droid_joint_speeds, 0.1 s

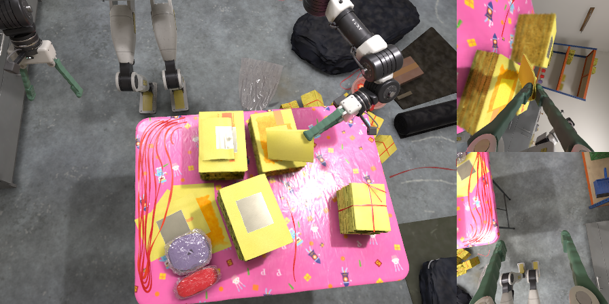R joints 170 32 -97 134 -80 14 -168, 514 -191 209, 34 0 -94, 0 -100 0, 124. L joints 140 64 -111 46 -51 79 126, 701 561 189, 40 -85 -35, 15 -31 94, 2. Torso joints 226. Camera 1030 245 1035, -33 7 -94, 10 99 4

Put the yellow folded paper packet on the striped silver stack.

[0.00, 0.00, 0.00, 0.01, 0.00, 0.00, 0.01, 0.00, 0.01, 0.01, 0.00, 0.02, -0.01, -0.01, -0.01, 1.00, 0.000]
